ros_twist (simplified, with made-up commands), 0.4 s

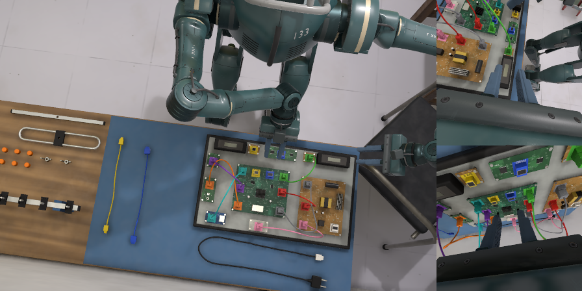R 391 54 112, 63 -1 -78, 1 100 -1, 29. L 371 308 158, 0 -75 -66, -100 0 -1, 26. Base. Camera 666 -87 1420, -21 -2 -98, -14 99 1

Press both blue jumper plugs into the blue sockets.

right_twist: {linear: {x: -0.003, y: -0.221, z: 0.035}, angular: {x: -0.01, y: 0.69, z: 0.00}}
right_gripper: {position: 0.029}
left_twist: {linear: {x: 0.000, y: 0.000, z: 0.000}, angular: {x: 0.00, y: 0.00, z: 0.00}}
left_gripper: {position: 0.026}
cmd_vel: {linear: {x: 0.000, y: 0.000}, angular: {z: 0.000}}
